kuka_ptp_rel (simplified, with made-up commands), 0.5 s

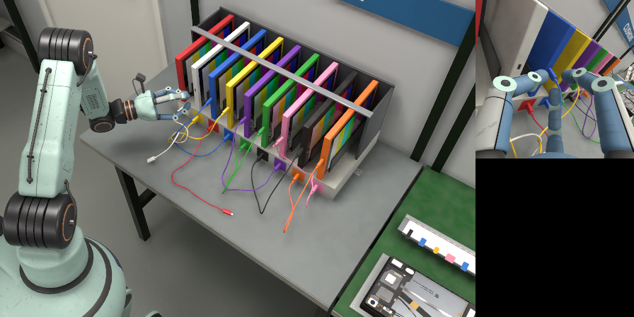R joints -35 49 113 -110 91 -102, 532 108 181, 81 -59 1, -59 -81 0, 22, tips 0 -18 147, 16 9 147, -16 10 146. Torso joints 281. Base. Camera -179 -655 1205, 48 38 -79, 61 -79 -1

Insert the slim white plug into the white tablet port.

PTP_REL {A1 -0.99, A2 0.42, A3 -1.44, A4 2.79, A5 0.83, A6 2.43}
GRIP(10.7)
SET_thumb({thumb_x 0.0, thumb_y 6.1, thumb_z -2.0})
SET_index({index_x -7.1, index_y -4.1, index_z -3.0})
SET_middle({middle_x 5.9, middle_y -3.9, middle_z -3.0})
